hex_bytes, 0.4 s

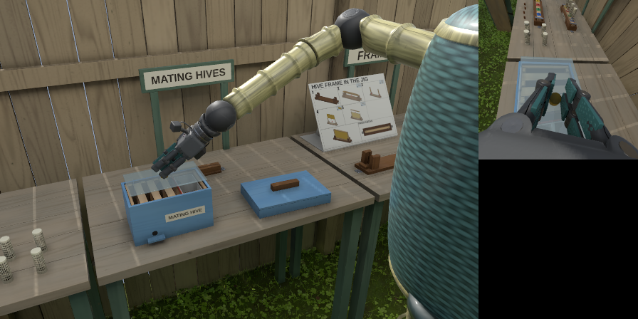R -233 505 980, -76 64 -5, -7 0 100, 21. Base. Camera 1553, -1 44 90, 100 2 0

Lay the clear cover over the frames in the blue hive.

7A28118C07AB8787B4E15800800800
